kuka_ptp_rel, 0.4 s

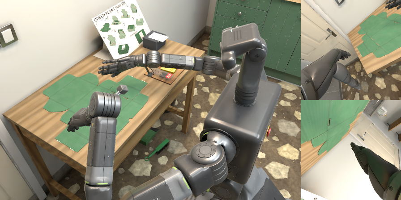R joints 61 39 -55 88 33 -22 -65, 714 -175 1002, 98 -17 -6, 15 97 -16, 28, tips 56 104 74, 26 141 101, 4 153 102, -18 145 97, -39 120 89. L joints 75 61 -33 123 72 -106 46, 425 292 1089, 0 0 -100, -100 0 0, 96, tips 15 12 123, 21 -106 124, 4 -106 125, -13 -107 122, -28 -104 102. Torso joints 255. Base. Camera -45 657 1767, 39 -61 -69, -85 -53 0

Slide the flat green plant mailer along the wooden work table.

R: PTP_REL {A1 -0.72, A2 1.10, A3 7.14, A4 -5.38, A5 23.66, A6 -19.99, A7 5.95}
L: PTP_REL {A1 0.07, A2 -0.03, A3 0.03, A4 -0.01, A5 0.03, A6 -0.07, A7 0.00}
